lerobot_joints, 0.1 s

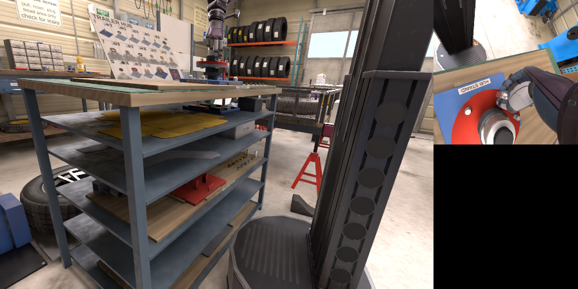R joints 69 40 -106 100 79 -54 -46, 401 -122 984, 10 -36 -93, -26 89 -38, 15, tips 13 26 104, 20 52 104, 5 55 105, -8 33 50, -17 33 45. Torso joints 893. Base. Camera 131 707 891, 28 -91 -30, -95 -31 5
{"j1.pos": 69.1, "j2.pos": 40.4, "j3.pos": -105.8, "j4.pos": 99.5, "j5.pos": 79.2, "j6.pos": -54.1, "j7.pos": -45.8, "grip.pos": 19, "thumb_x.pos": 13.2, "thumb_y.pos": 25.8, "thumb_z.pos": 103.9, "index_x.pos": 19.8, "index_y.pos": 52.2, "index_z.pos": 104.4, "middle_x.pos": 5.2, "middle_y.pos": 54.9, "middle_z.pos": 104.9, "ring_x.pos": -7.9, "ring_y.pos": 33.4, "ring_z.pos": 49.6, "little_x.pos": -17.4, "little_y.pos": 33.2, "little_z.pos": 45.2, "t1.pos": 892.7, "forward.pos": 0.0, "left.pos": 0.0, "turn_left.pos": 0.0}

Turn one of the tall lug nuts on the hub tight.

{"j1.pos": 65.7, "j2.pos": 43.0, "j3.pos": -102.1, "j4.pos": 102.6, "j5.pos": 66.8, "j6.pos": -52.7, "j7.pos": -9.7, "grip.pos": 1, "thumb_x.pos": 13.2, "thumb_y.pos": 32.8, "thumb_z.pos": 101.9, "index_x.pos": 19.8, "index_y.pos": 49.2, "index_z.pos": 103.4, "middle_x.pos": 5.2, "middle_y.pos": 50.9, "middle_z.pos": 102.9, "ring_x.pos": -7.9, "ring_y.pos": 33.4, "ring_z.pos": 48.6, "little_x.pos": -17.6, "little_y.pos": 33.1, "little_z.pos": 44.3, "t1.pos": 892.7, "forward.pos": 0.1, "left.pos": 0.1, "turn_left.pos": 0.0}
